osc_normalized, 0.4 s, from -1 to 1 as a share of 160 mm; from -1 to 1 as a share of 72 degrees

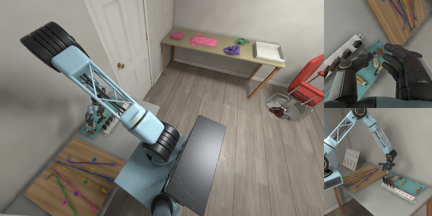R 669 29 135, 6 54 -84, 53 69 49, 26, tips 0 -26 176, 30 24 178, 0 24 178, -30 23 178. Base. Camera -24 140 968, 28 -50 -82, -87 -49 0

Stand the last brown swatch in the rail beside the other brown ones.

[0.230, 0.228, -0.192, -0.196, -0.041, 0.253, 0.66, 0.000, 0.000, 0.000, 0.000, 0.000, 0.000, 0.000, 0.000, 0.000, 0.000, 0.000, 0.000, 0.000, 0.000, 0.000]
